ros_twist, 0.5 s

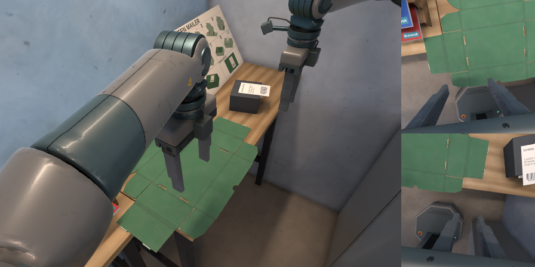R 471 -277 181, -1 0 -100, 0 -100 0, 39. L 565 52 164, 0 0 -100, 0 -100 0, 88. Base. Camera 353 309 574, 43 -60 -67, -83 -56 -3

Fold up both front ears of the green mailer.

right_twist: {linear: {x: 0.120, y: 0.087, z: -0.194}, angular: {x: 0.00, y: 0.00, z: 0.00}}
right_gripper: {position: 0.000}
left_twist: {linear: {x: -0.024, y: 0.071, z: -0.167}, angular: {x: 0.01, y: 0.00, z: 0.00}}
left_gripper: {position: 0.008}
cmd_vel: {linear: {x: 0.000, y: 0.000}, angular: {z: 0.000}}
